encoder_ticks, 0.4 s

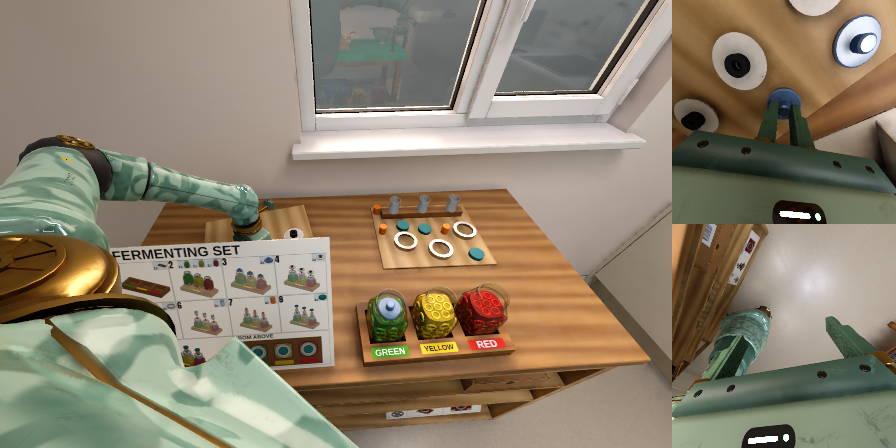R joints 42 85 -43 114 118 -106 61, 358 -444 235, 0 0 -100, 0 -100 0, 110. L joints 70 75 -107 88 100 -58 26, 355 505 37, 0 -1 -100, -8 -100 1, 17. Torso joints 424. Base. Head 36 45. Camera 105 48 644, 57 42 -71, 59 -81 0
2521,3012,1560,3344,3387,844,2740,110,2843,2903,827,3044,3187,1390,2344,17,424,0,0,2048,2459,2561

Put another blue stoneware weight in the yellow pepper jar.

2520,3012,1560,3344,3386,845,2739,110,2893,2915,856,3061,3225,1299,2374,8,424,0,0,2048,2459,2561
